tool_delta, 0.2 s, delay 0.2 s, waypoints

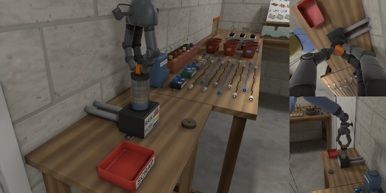R -7 183 609, 0 100 0, -54 0 84, 22, tips 0 -21 177, 15 23 178, -15 22 178. Camera 398, 1 42 91, 100 -2 0

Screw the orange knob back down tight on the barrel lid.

R501500500500500555485t500509497i500492498m500494498
